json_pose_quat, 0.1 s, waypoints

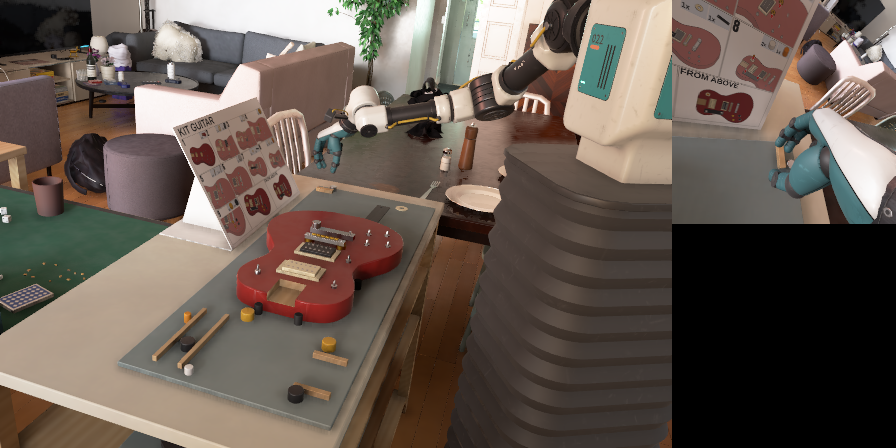R 363 -670 110, 0 1 -100, 52 -85 -1, 30, tips 15 24 124, 24 69 125, 7 70 125, -10 40 66, -22 39 60. Base. Camera 666 843 604, -20 -90 -40, -98 18 9
{"arm": {"position": [0.363, -0.670, 0.110], "rotation": [0.004, -0.962, -0.272, 0.000], "gripper": 0.030, "thumb": [0.015, 0.024, 0.124], "index": [0.024, 0.069, 0.125], "middle": [0.007, 0.070, 0.125], "ring": [-0.010, 0.040, 0.066], "little": [-0.022, 0.039, 0.060]}, "base": [0.000, 0.000, 0.000]}

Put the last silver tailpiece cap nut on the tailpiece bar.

{"arm": {"position": [0.363, -0.668, 0.110], "rotation": [0.003, -0.962, -0.272, 0.000], "gripper": 0.031, "thumb": [0.014, 0.024, 0.125], "index": [0.024, 0.069, 0.126], "middle": [0.007, 0.071, 0.125], "ring": [-0.010, 0.040, 0.065], "little": [-0.021, 0.039, 0.060]}, "base": [-0.005, -0.010, 0.000]}
